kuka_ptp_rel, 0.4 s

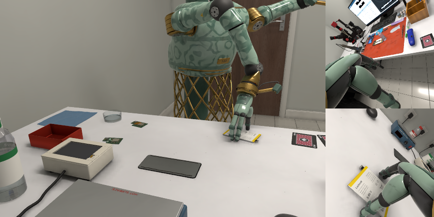R joints 107 -11 17 85 98 50 -31, 436 -149 11, 1 -1 -100, 46 -89 1, 80, tips 13 -7 104, 18 86 105, 3 86 105. L joints 143 69 53 109 89 68 -141, 425 278 258, 0 0 -100, -100 0 0, 81, tips 13 10 103, 18 -89 104, 3 -89 105. Torso joints 639. Camera 997 -639 350, -87 36 -33, 40 92 -5

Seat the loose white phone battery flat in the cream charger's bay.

R: PTP_REL {A1 0.35, A2 0.17, A3 0.11, A4 0.22, A5 0.10, A6 0.04, A7 -0.23}
R: GRIP(70.0)
R: SET_thumb({thumb_x -0.1, thumb_y 8.0, thumb_z -0.3})
R: SET_index({index_x 0.0, index_y -6.2, index_z -0.1})
R: SET_middle({middle_x 0.0, middle_y -8.7, middle_z -0.2})
L: PTP_REL {A1 -0.09, A2 -0.19, A3 0.00, A4 -0.12, A5 0.04, A6 -0.07, A7 0.04}
